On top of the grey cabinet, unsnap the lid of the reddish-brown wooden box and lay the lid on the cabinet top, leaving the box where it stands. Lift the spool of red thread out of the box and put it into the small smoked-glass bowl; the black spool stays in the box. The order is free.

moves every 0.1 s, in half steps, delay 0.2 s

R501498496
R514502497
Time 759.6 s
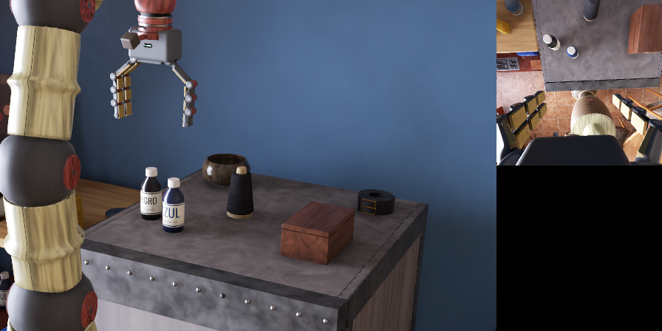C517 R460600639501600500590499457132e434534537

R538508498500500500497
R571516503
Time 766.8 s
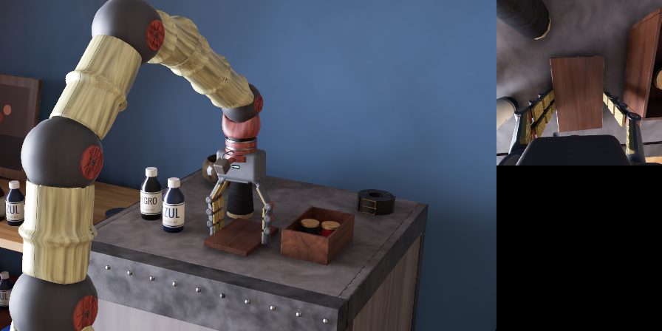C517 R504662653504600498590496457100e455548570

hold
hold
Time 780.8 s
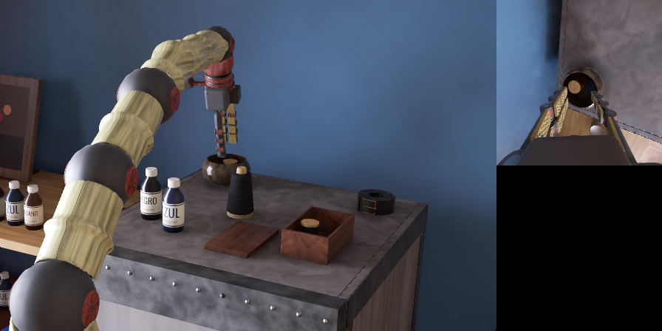C517 R493636745510593535478536409055e457583619

R497462480
hold
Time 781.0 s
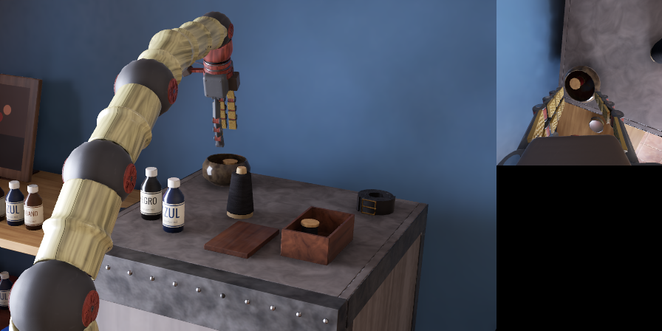C517 R491626742510593535478537410076e456577615

hold
hold
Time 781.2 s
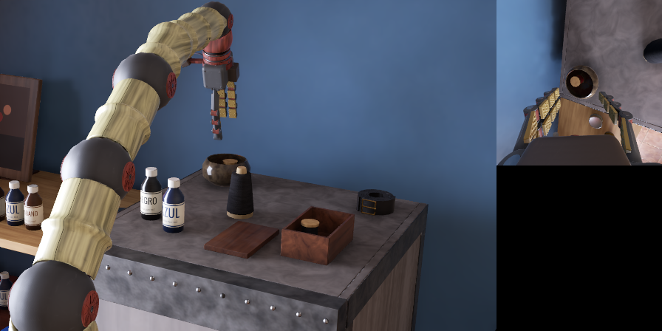C517 R491623740510593536478537410089e456576615

R501496493
hold
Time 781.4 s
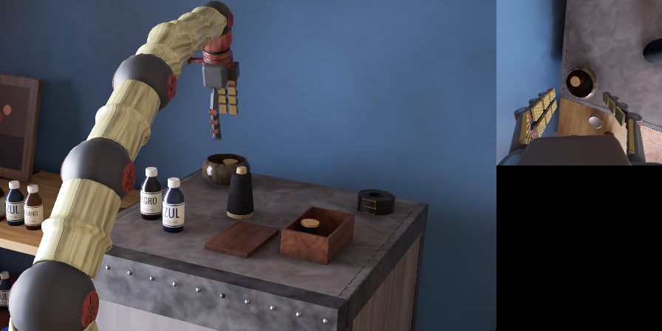C517 R491624741510593535478536410100e456577616

R501494490500500500500
R501494490
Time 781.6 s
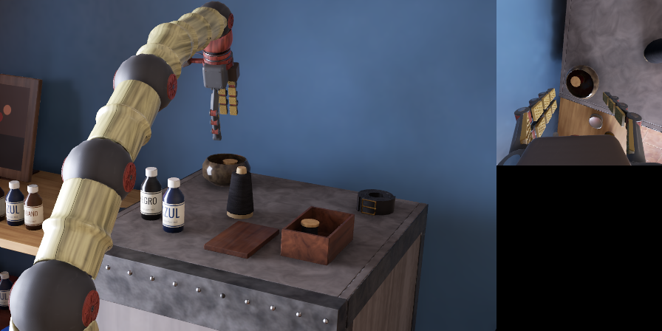C517 R491624741510593535478536409100e456576615

hold
R501496493
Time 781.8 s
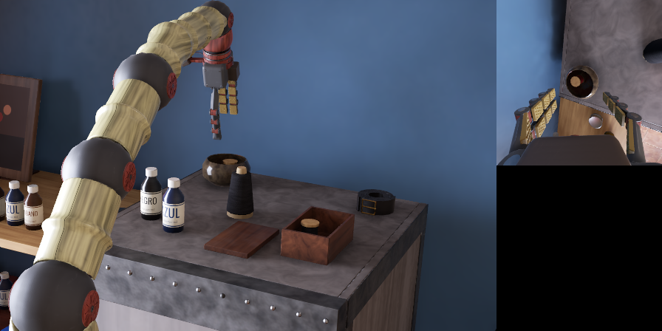C517 R491623740510593535478536409100e456577615

hold
hold
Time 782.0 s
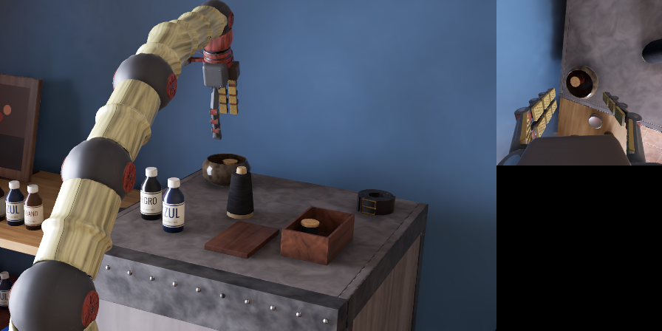C517 R491623740510593535478536409100e456576615

hold
hold
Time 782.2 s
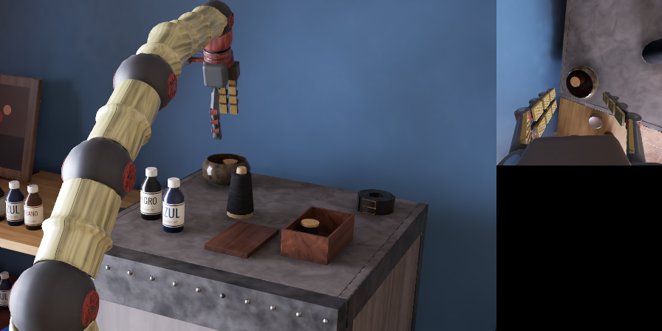C517 R491623740510593535478536409100e456576615

hold
hold
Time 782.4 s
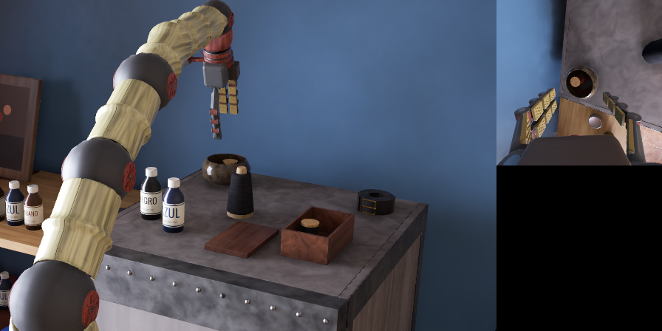C517 R491623740510593535478536409100e456576615

hold
hold
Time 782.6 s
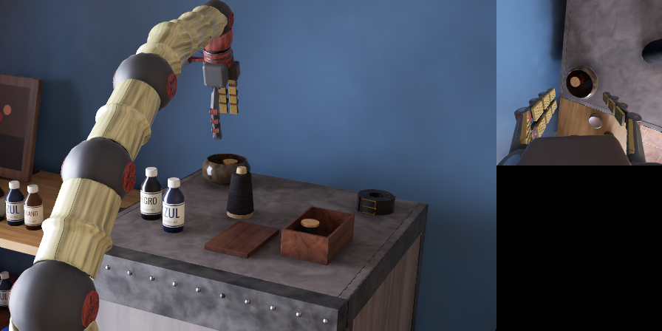C517 R491623740510593535478536409100e456576615

hold
hold
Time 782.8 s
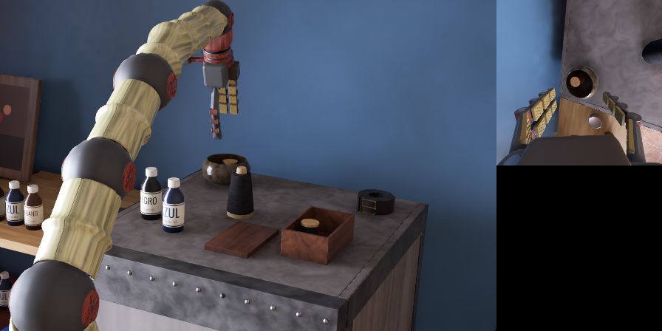C517 R491623740510593535478536409100e456576615

done
